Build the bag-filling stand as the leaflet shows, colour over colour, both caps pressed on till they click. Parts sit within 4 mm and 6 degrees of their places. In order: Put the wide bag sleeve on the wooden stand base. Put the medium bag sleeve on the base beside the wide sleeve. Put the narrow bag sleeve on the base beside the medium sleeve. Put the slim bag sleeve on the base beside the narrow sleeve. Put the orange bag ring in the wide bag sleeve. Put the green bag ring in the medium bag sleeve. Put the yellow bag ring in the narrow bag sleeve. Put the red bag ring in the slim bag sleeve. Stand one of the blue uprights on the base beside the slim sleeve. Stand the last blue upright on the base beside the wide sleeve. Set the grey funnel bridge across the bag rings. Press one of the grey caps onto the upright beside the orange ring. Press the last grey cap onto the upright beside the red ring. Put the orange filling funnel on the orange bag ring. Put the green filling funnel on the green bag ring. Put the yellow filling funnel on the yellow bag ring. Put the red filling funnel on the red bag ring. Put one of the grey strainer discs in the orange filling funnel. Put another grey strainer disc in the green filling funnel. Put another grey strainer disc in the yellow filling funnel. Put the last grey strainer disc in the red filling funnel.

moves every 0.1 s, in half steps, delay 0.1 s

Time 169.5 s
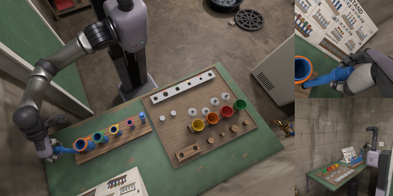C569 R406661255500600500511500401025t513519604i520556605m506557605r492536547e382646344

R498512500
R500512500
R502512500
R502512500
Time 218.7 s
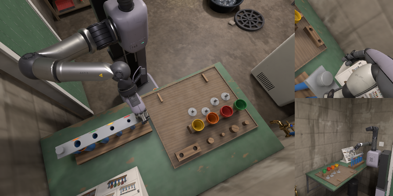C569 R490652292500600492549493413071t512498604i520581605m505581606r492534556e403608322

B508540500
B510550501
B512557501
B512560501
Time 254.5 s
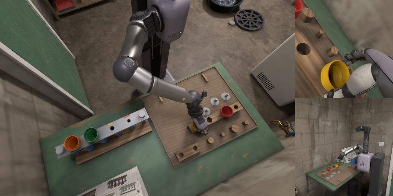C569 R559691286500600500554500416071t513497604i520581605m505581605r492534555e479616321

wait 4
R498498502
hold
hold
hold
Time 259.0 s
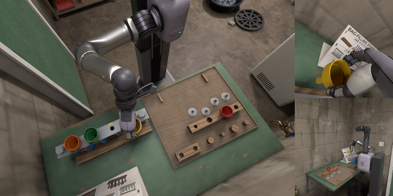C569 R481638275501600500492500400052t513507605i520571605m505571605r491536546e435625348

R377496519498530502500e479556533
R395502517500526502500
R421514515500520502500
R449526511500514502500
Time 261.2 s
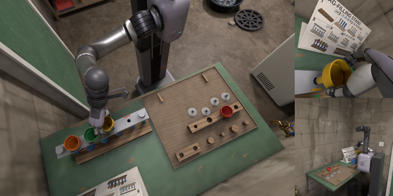C569 R457644279500600500472500404052t513507605i520571605m505571605r491536546e430640356

R504512499
R502512500
R502512502
R502512502
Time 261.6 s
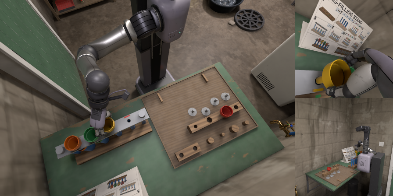C569 R457646278500600500472500404052t513507605i520571605m505571605r491536546e430640357

R502514502
R502514502
R502512502
R502512502
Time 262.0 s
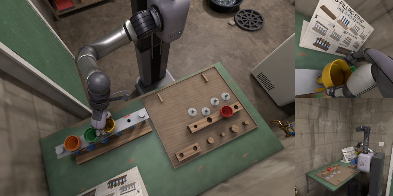C569 R457648278500600500472500404052t513507605i520571605m505571605r491536546e430641358

R502512502
R502512502
R500512500
R500512500
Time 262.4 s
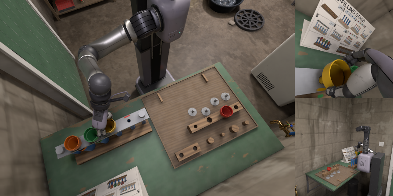C569 R457651278500600500472500404052t513507605i520571605m505571605r491536546e430642358

R502514502
R502514502
R502512502
R502512502
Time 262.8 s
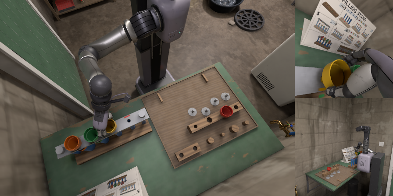C569 R457653278500600500472500404052t513507605i520571605m505571605r491536546e430643359

R502512502
R502514502
R502512502
R502510502
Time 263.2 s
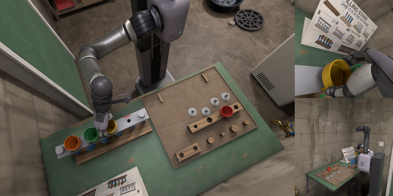C569 R457655278500600500472500404052t513507605i520571605m505571605r491536546e430644360

hold
R502502500
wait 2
Rt501514499i499493500m500493499
R502498502t500505500i500498500m500498500
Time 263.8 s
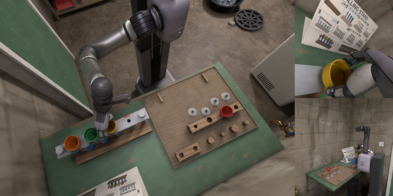C569 R457656278500600500472500404053t513506605i520572605m505571605r491536546e430645360

Rt500499500i500501500m500501500
Rt500498500i500502500m500502500
Rt500497500i500503500m500503500
Rt500496500i500504500m500504500
Rt500492500i500508500m500508500r500499504
Rt500494500r500499505
Ri500504500r500500505
R502490500r500499505
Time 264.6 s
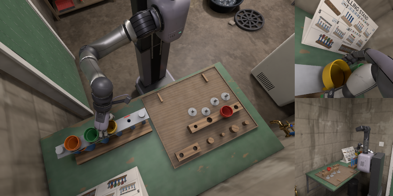C569 R457656278500600500472500404069t512498605i520580605m505579605r491535549e430645360

R502468500
R511448502500498500500r501499503
R532440507500492500500
R564450513500486500500
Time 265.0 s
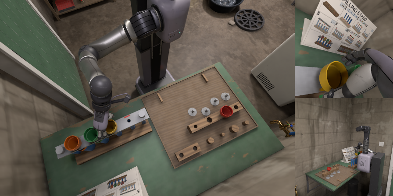C569 R457653278500600500472500404071t512497605i520581605m505581605r491534554e430643359

R598472518500478500500
R624496522500472500500
R637516525500468500500
R641526527500466500500
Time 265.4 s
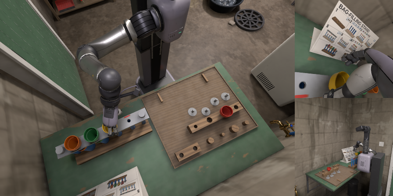C569 R470647280500600500483500402072t512497605i520581605m505581605r492534555e431638355

R641532527500466498500
R641534527500466498500
R641536527502466498500
R641536527500466500500
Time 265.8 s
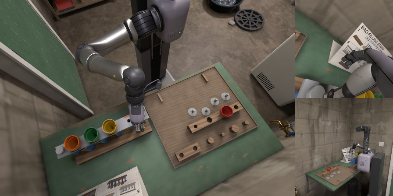C569 R496652285500600500504500400072t512497605i520581605m505581605r492534555e435628348

R643536526500466500500
R643538526500466500500
R643538526500466498500
R641538527502466498500
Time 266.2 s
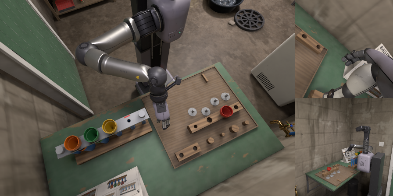C569 R516657288499600500521500402072t512497605i520581605m505581605r492534555e442619341

R641536527502466498500
R641536527500466498500
R643536526500466498500
R643536526500466498500
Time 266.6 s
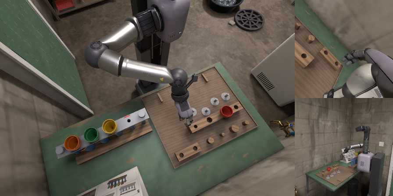C569 R539664293500600500539500408071t512497605i520581605m505581605r492534555e456609332

R642536524500466498500e618488458
R642536524500466498500e619500464
R642536524500466498500e620508470
R643536526500466498500e622514477
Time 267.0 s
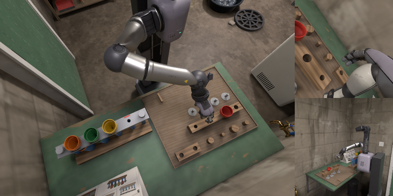C569 R564671297499600501557501418071t512497605i520581605m505581605r492534555e481606324

R643534526500468498500e622520486
R632534524498470498500e615524493
R615530522498474498500e602528498
R592530517498478498500
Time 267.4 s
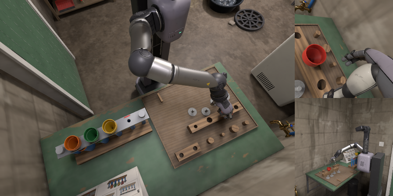C569 R584676300499600501570501428071t512497605i520581605m505581605r492534555e496608322

R566532512500484498500
R542532507500490498500
R522522506500494498500
hold
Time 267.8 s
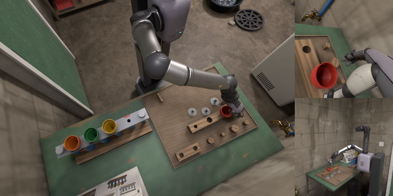C569 R597682303500600501577501436071t512497605i520581605m505581605r492534555e507613322

hold
R500500502
hold
hold
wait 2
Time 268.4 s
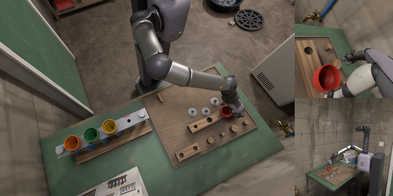C569 R598683303500600500578500437071t512497605i520581605m505581605r492534555e508613322

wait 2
R499510504
R497524507
R497534507
R499536504
R501534504
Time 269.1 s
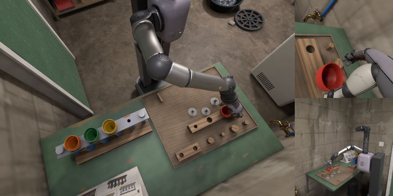C569 R597686303500600500578500437071t512497605i520581605m505581605r492534555e509615322

R500532502
R500520502
hold
hold
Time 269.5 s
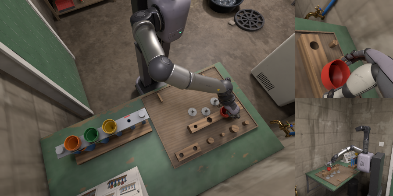C569 R597692303500600500578500437071t512497605i520581605m505581605r492534555e510617322

hold
hold
Rt500505500i500495500m500495500
hold
Ri500495500m500495500
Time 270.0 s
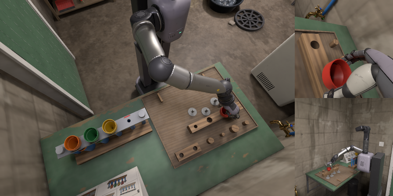C569 R597692303500600500578500437067t513499605i520579605m505579605r492534555e510617322

Rt500504500i500495500m500495500
Rt500504500i500495500m500495500
Rt500504500i500495500m500495500
Rt500504500i500495500m500495500
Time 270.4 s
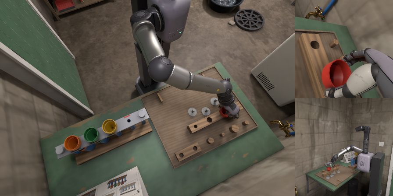C569 R597692303500600500578500437056t513504605i520573605m505573605r492534555e510617322

Rt500499500i500499500m500498500
Rt500506500i500497500m500498499
Rt500514500i499494500m500495499r500500498
Rt501520499i499492500m500492499
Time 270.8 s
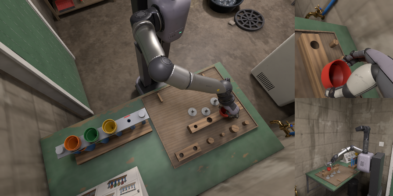C569 R597692303500600500578500437054t513505605i520571605m505571605r492534555e510617322

Rt501518499i499492500r500500498
R500488502t501518498i499490499m500491498r500500498
R500468502t501517498r500500498e492490500
R500448502r500500498
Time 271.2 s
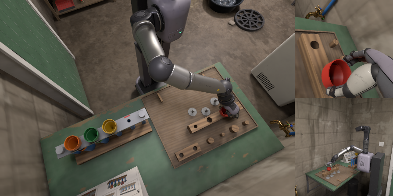C569 R597691303500600500578500437051t512507605i520571605m505571605r492534552e510617322

R501434504m500492499r500500498
R492422502500502500500
R478412501500506500500r500500498
R450410497500512500500e442452505
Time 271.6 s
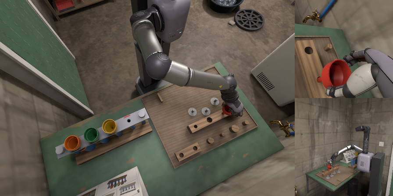C569 R597681303500600500577500436052t512506605i520570605m505570605r492534550e508613322

R416418492500520500500r500500498e415456504
R387428488500526500500e393462507
R372434487500528500500e382468511
R366438486500530502500r499501499e377474519
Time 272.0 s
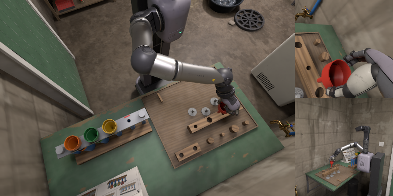C569 R583668301501600500570499428051t512506605i520570605m505570605r492534548e496605323

R366440486500532502500e379482526
R366440486500532502500e380492532
R366440486500532502500
R364440485500532502500
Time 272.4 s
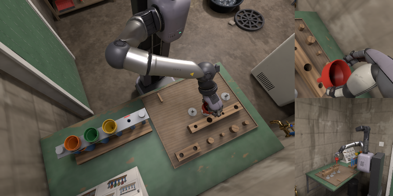C569 R561658298501600500556499417051t512506605i520570605m505570605r491535547e476602327

R366440484500532502500
R366440484500532502500
R366442486500530502500
R366442486500530500500
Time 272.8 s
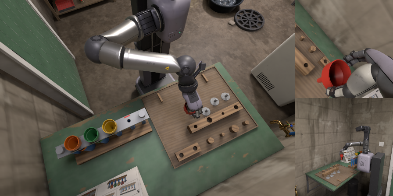C569 R539648296501600500540499409051t512506605i520570605m505570605r491535547e457604334

R366442484500532502500
R366442484500532502500
R363446483500532502500
R361456483500532502500
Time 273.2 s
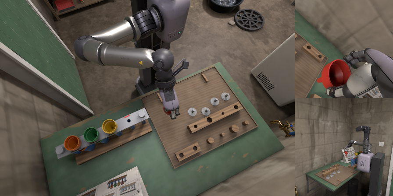C569 R514637292501600499522499402051t512506605i520570605m505570605r491535547e441614344

R357472482500534502500
R357486482500534502500
R355496481500536502500
R369508483500532502500e474572532
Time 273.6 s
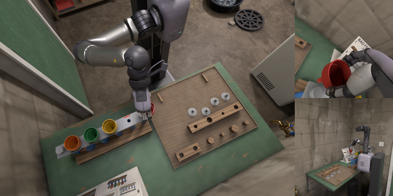C569 R493634290501600499506499400051t512506605i520570605m505570605r491535547e435624348

R393524487500526502500e482562531
R425538492500518502500e483550532
R456546495500512502500e489542525
R479542498
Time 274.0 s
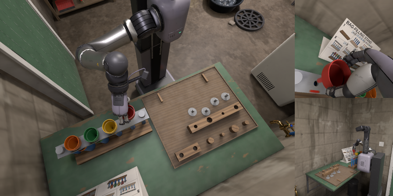C569 R476638287501600499492499400051t512506605i520570605m505570605r491535547e432635353

hold
hold
hold
hold
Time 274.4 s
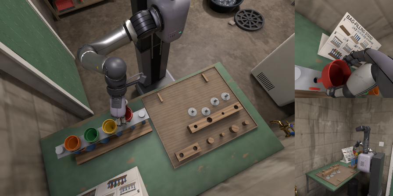C569 R475643287500600500490500400051t512506605i520570605m505570605r491535547e431639355

hold
hold
hold
R504498499
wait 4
R502502502502500500500
R502506500502500498500
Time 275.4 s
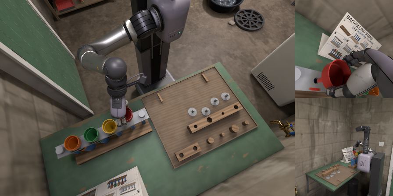C569 R475643287500600500490500400051t512506605i520570605m505570605r491535547e431639355

R503510497503500497500
R503510497503500497500
R502512498503500497500
R502512500
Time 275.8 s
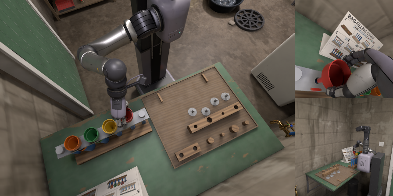C569 R475644287501600501490501400051t512506605i520570605m505570605r491535547e431639355

R502514500
R502512502
R502512502
R502512502
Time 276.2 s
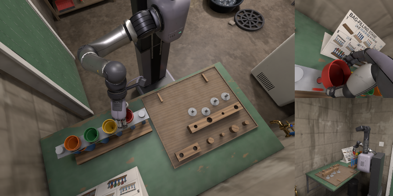C569 R475646286502600502490502401051t512506605i520570605m505570605r491535547e431640356

R502514502
R502514502
R502514502
R502512502
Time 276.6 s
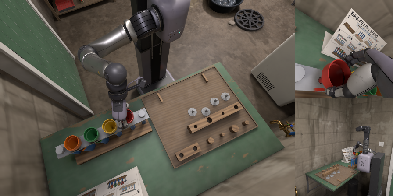C569 R475649286502600502490502401051t512506605i520570605m505570605r491535547e430641357

R502512500
R502512500
R502512502
R502512502
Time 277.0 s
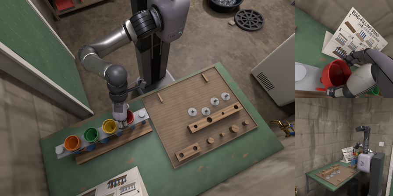C569 R475651286502600502490502401051t512506605i520570605m505570605r491535547e430642358

R502514502
R502514502
R502514502
R502512502
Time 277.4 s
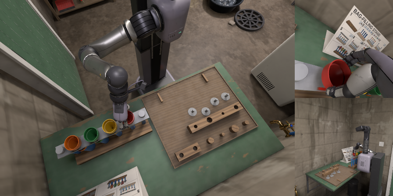C569 R475653286502600502490502401051t512506605i520570605m505570605r491535547e430643358

R502512502
R502512502
R502510502
hold
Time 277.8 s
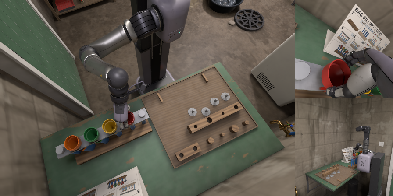C569 R475656286502600502490502401051t512506605i520570605m505570605r491535547e430644359

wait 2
R502500500t501509500i500495500m500496500
Rt501500500i500499500m500499500
Rt500498500i500502500m500501500
Rt500498500i500503500m500503500
R502498502t500497500i500504500m500504500
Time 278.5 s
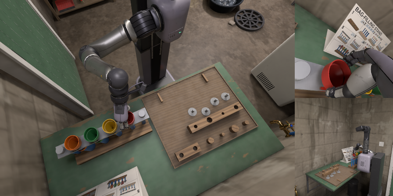C569 R475656286502600502490502401054t512504605i520571605m505571605r491535547e430644359

Rt500494500i500507500m500508500r500499502
Rt500496500r500499504
Rr501498505
R502486502r501499505
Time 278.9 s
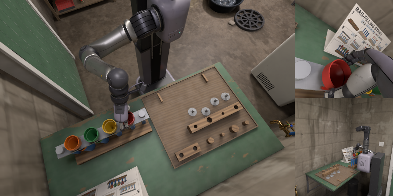C569 R475656287502600502490502401066t512499605i520578605m505578605r491534549e430644359

R502462502r500500504
R515444505500496500500
R539440512498490500500
R572458519498480500500m501500500r500500501
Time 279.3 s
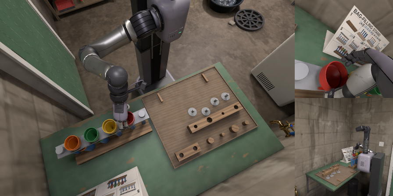C569 R475652287502600502491502400068t512499605i520579605m505580605r492534554e430642358

R604486528498472500500
R624518532500468500500
R629546535500466502500
R626564534500466500500
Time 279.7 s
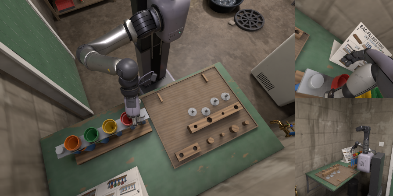C569 R492649291502600501506501400068t512499605i520579605m506580605r491534555e432634352

R624576534500466500500
R622580535500466500500
R622582535500466500500
R622582535500468498500
